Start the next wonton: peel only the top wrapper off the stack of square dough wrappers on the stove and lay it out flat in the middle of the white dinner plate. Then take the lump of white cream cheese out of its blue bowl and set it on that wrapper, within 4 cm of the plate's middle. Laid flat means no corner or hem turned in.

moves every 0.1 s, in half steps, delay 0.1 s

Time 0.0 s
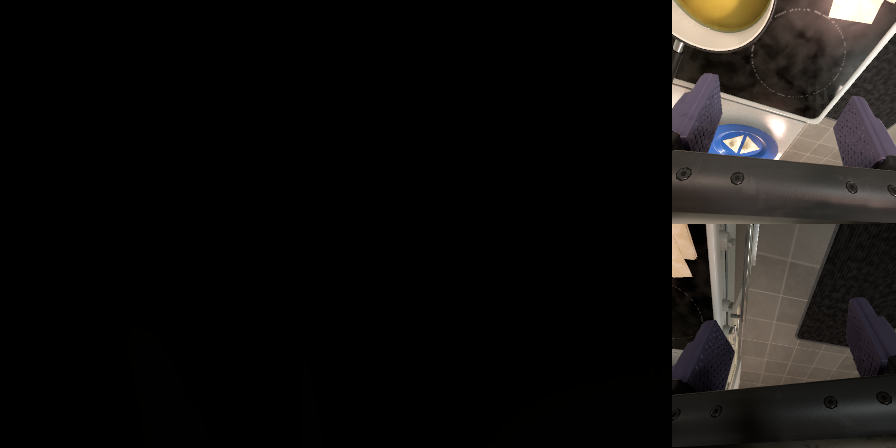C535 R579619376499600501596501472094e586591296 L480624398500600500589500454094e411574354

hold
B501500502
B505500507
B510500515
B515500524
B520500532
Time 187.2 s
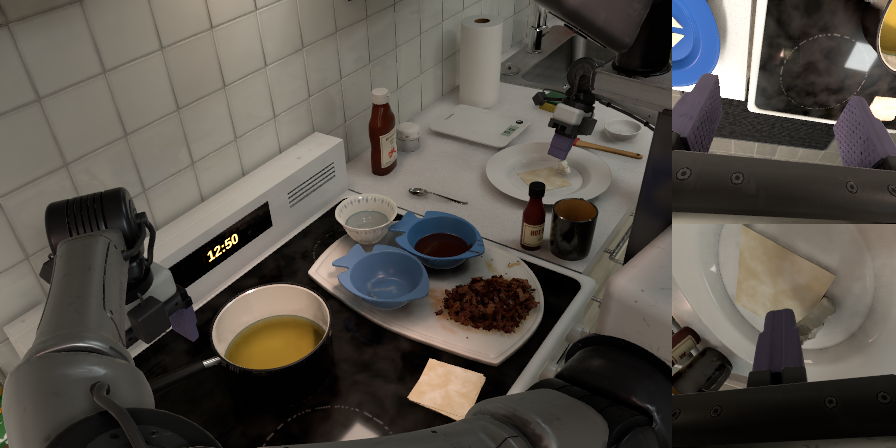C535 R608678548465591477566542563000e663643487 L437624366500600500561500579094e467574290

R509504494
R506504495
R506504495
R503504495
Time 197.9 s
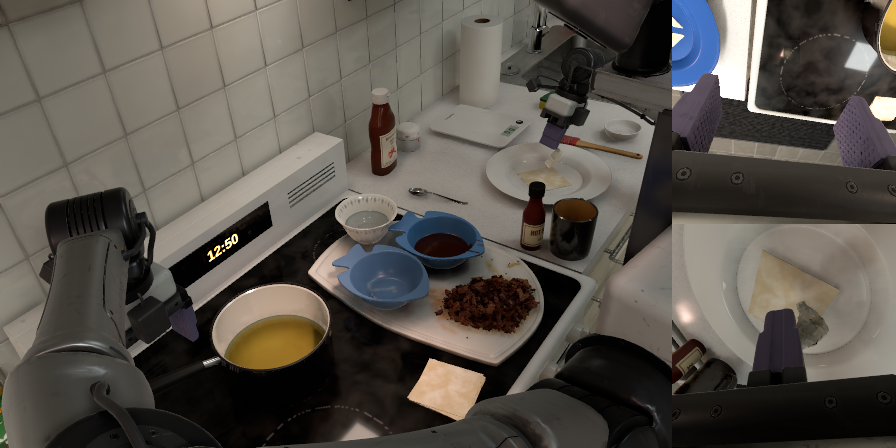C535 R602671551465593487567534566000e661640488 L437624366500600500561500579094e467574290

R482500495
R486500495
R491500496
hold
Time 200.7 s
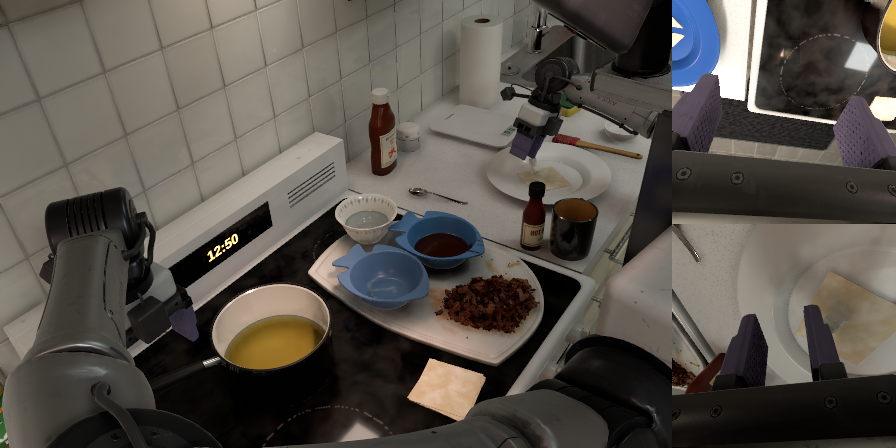C535 R587672544465593487567534566033e656644489 L437624366500600500561500579094e467574290

hold
hold
hold
hold
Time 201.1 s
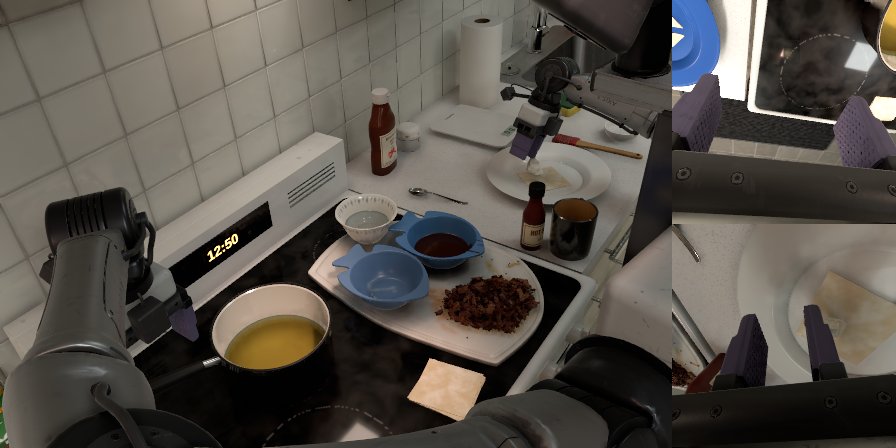C535 R587672544465593487567534566033e656644489 L437624366500600500561500579094e467574290

hold
hold
hold
hold
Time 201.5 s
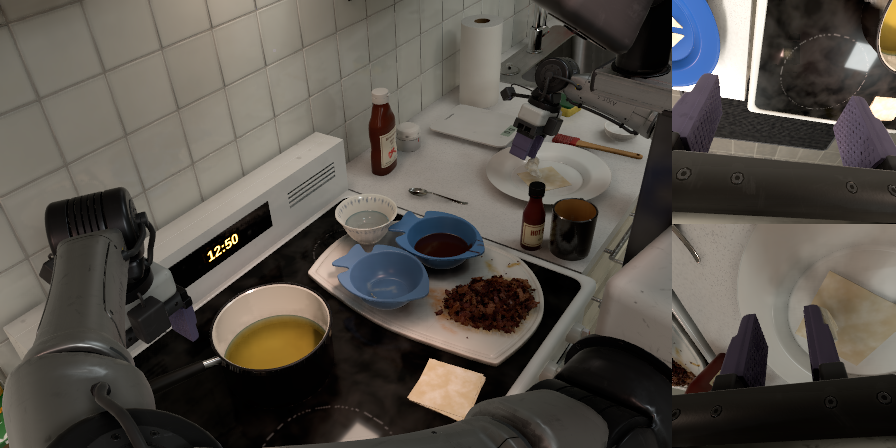C535 R587672544465593487567534566033e656644489 L437624366500600500561500579094e467574290

hold
hold
hold
hold
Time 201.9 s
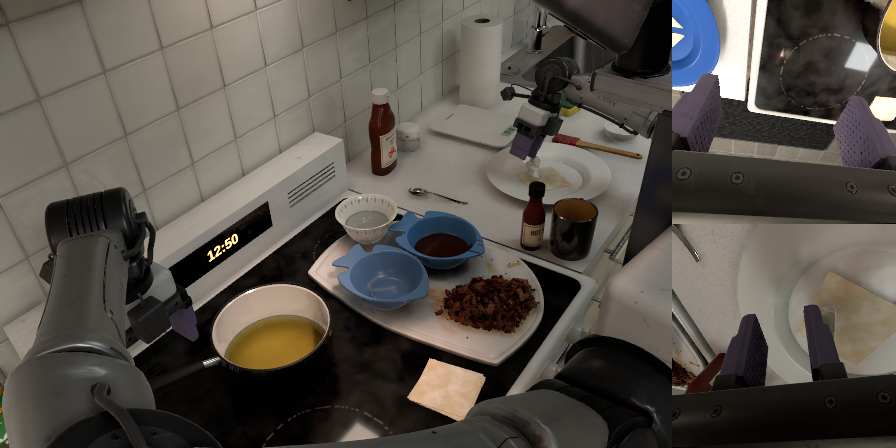C535 R587672544465593487567534566033e656644489 L437624366500600500561500579094e467574290

hold
hold
hold
hold
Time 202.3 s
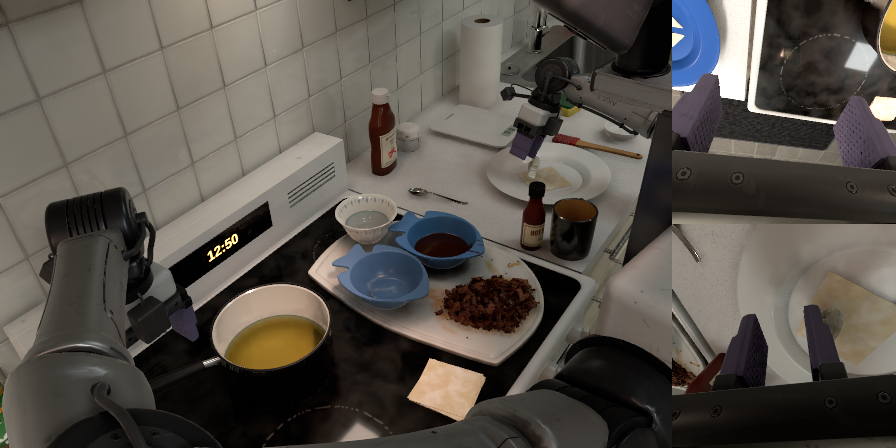C535 R587672544465593487567534566033e656644489 L437624366500600500561500579094e467574290

hold
hold
hold
hold
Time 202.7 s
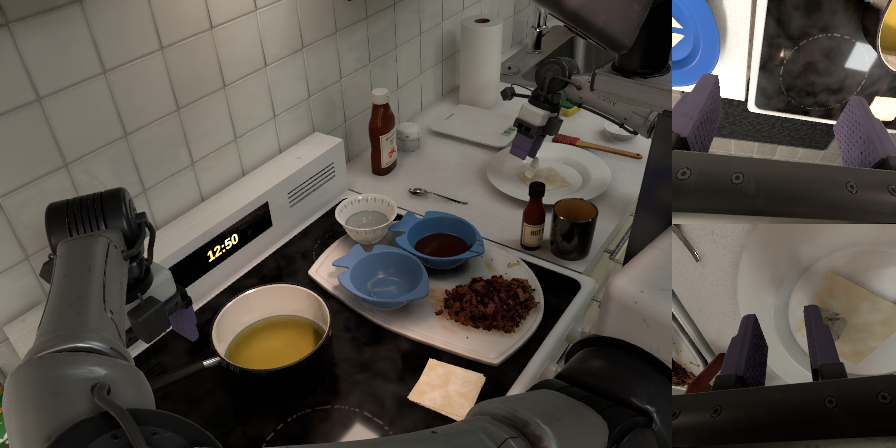C535 R587672544465593487567534566033e656644489 L437624366500600500561500579094e467574290

hold
hold
hold
hold
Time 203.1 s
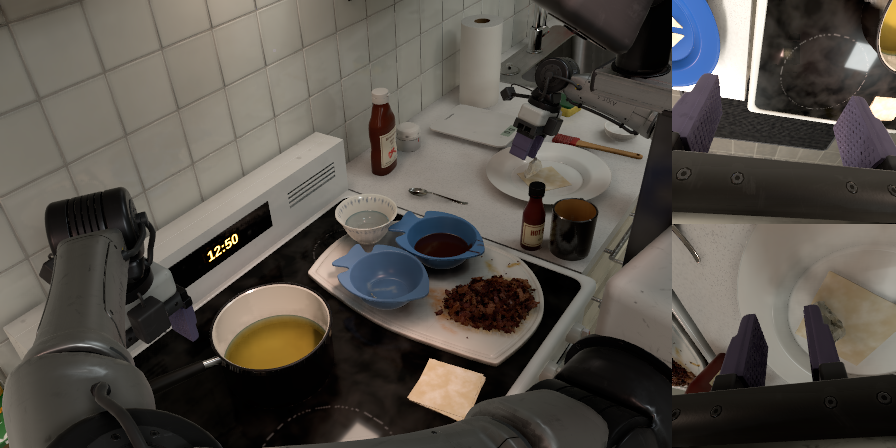C535 R587672544465593487567534566033e656644489 L437624366500600500561500579094e467574290

hold
hold
hold
hold
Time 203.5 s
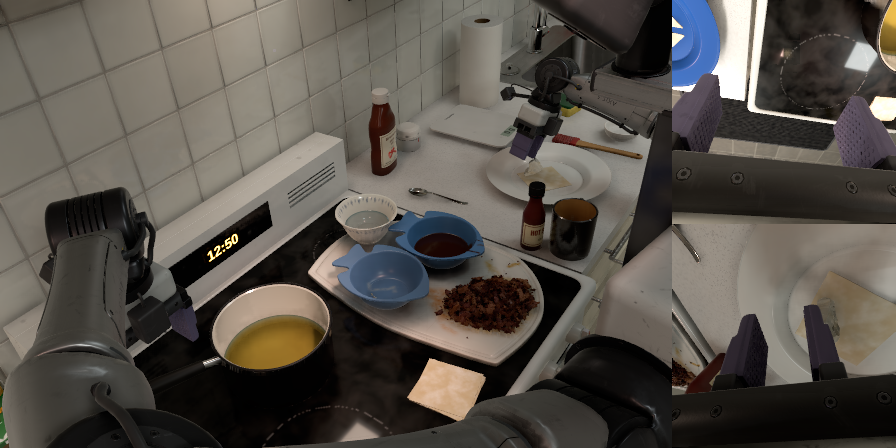C535 R587672544465593487567534566033e656644489 L437624366500600500561500579094e467574290

hold
hold
hold
hold
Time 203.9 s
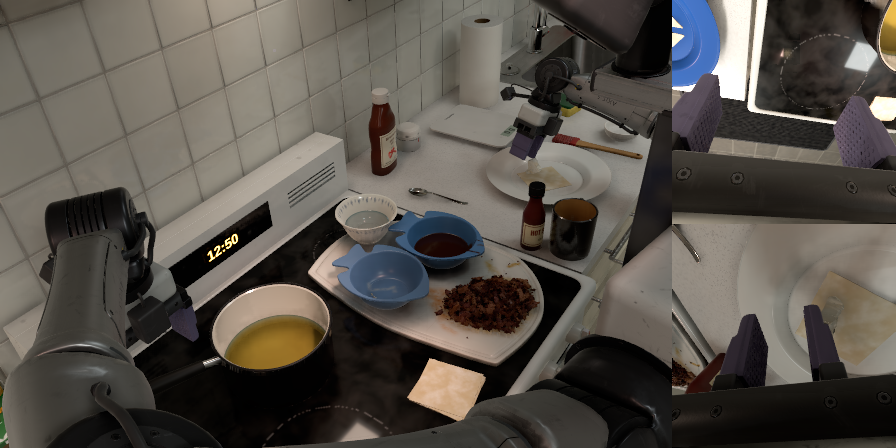C535 R587672544465593487567534566033e656644489 L437624366500600500561500579094e467574290

hold
hold
hold
hold
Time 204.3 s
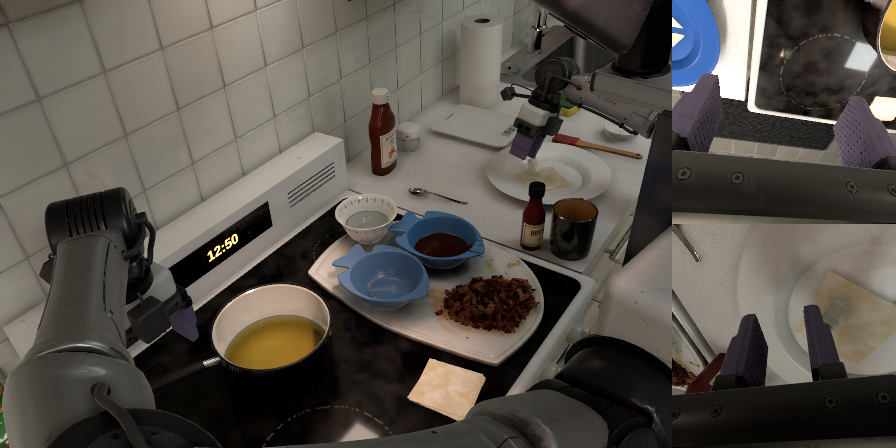C535 R587672544465593487567534566033e656644489 L437624366500600500561500579094e467574290

hold
hold
hold
hold
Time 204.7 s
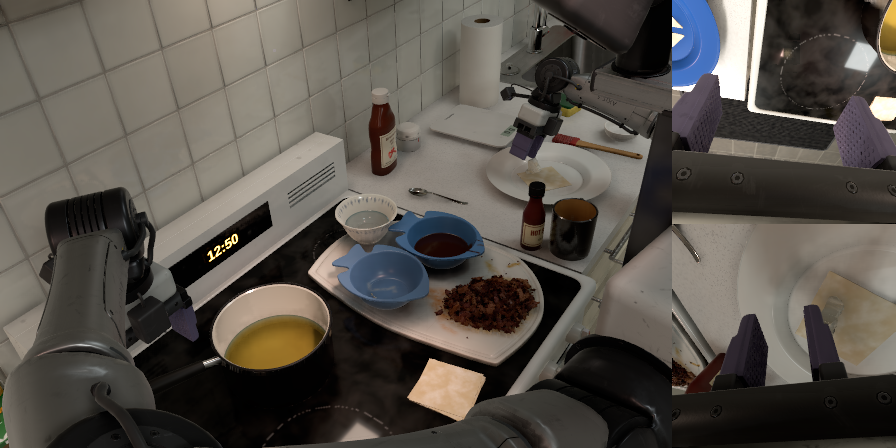C535 R587672544465593487567534566033e656644489 L437624366500600500561500579094e467574290

hold
hold
hold
hold
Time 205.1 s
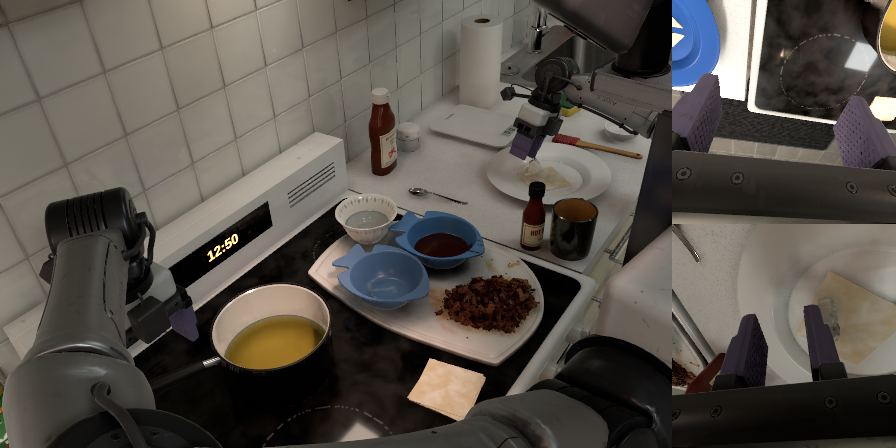C535 R587672544465593487567534566033e656644489 L437624366500600500561500579094e467574290

hold
hold
hold
hold
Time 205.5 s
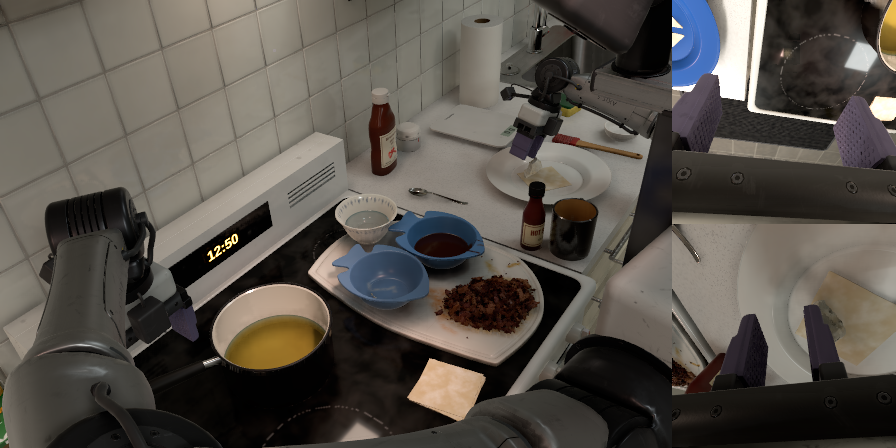C535 R587672544465593487567534566033e656644489 L437624366500600500561500579094e467574290

hold
hold
hold
hold
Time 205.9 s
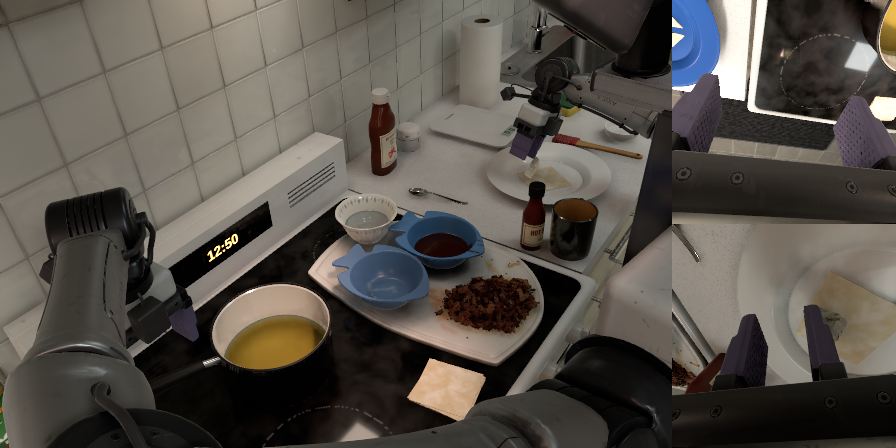C535 R587672544465593487567534566033e656644489 L437624366500600500561500579094e467574290

hold
hold
hold
hold
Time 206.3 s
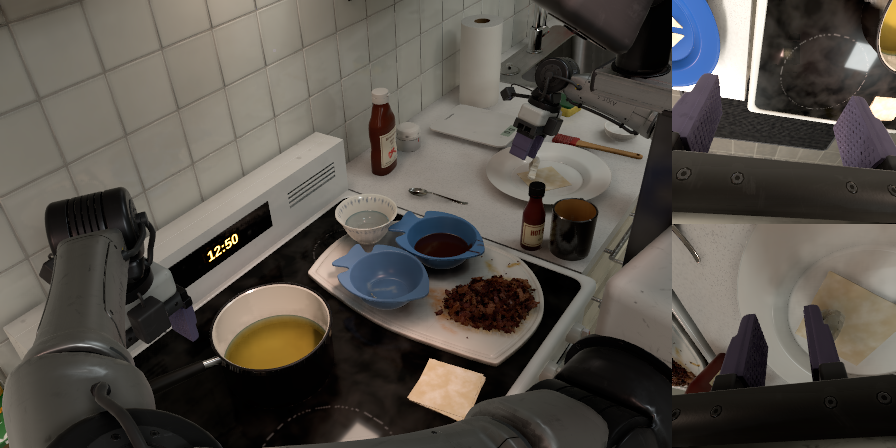C535 R587672544465593487567534566033e656644489 L437624366500600500561500579094e467574290

hold
hold
hold
hold
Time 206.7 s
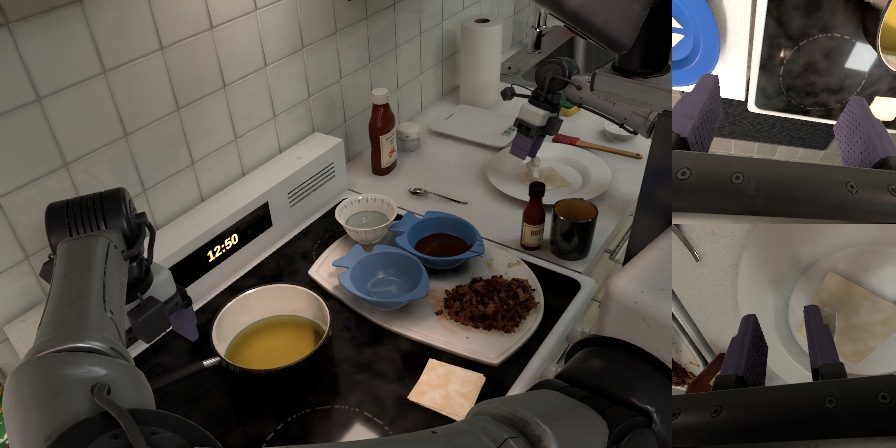C535 R587672544465593487567534566033e656644489 L437624366500600500561500579094e467574290

hold
hold
hold
hold
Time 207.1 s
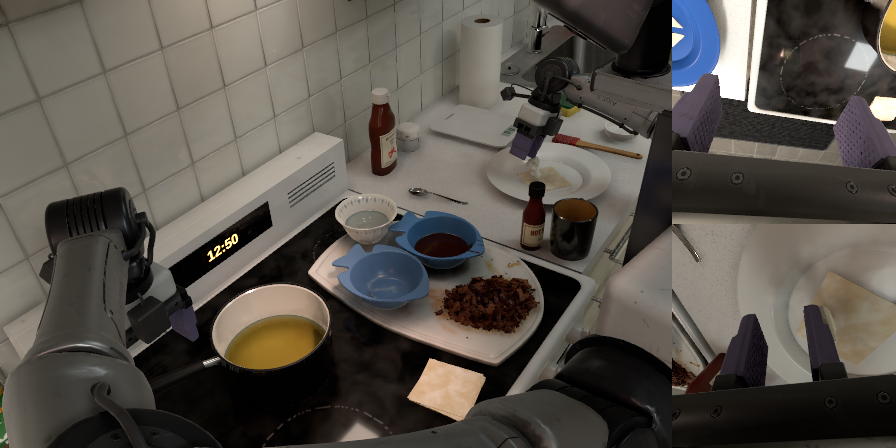C535 R587672544465593487567534566033e656644489 L437624366500600500561500579094e467574290

hold
hold
hold
hold
